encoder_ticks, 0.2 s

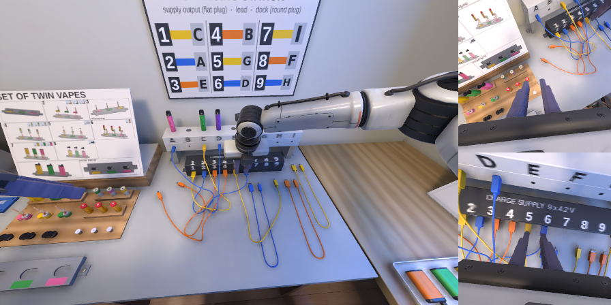R joints 101 21 -111 93 85 -67 73, 533 -75 59, 26 0 -97, 1 -100 0, 26. L joints 108 97 -83 138 -83 82 -158, 363 328 215, 44 -17 -88, -35 -94 1, 26. Torso joints 324. Base. Head -4 42. Camera 153 -5 499, 74 -5 -67, -6 -100 0
3195,2288,781,3105,3010,1284,2879,26,3276,3155,1104,3616,1107,2983,251,26,324,0,0,2048,2008,2530

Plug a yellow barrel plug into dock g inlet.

3216,2377,778,3187,3002,1275,2869,26,3276,3155,1105,3616,1107,2983,251,26,324,0,0,2048,2008,2530
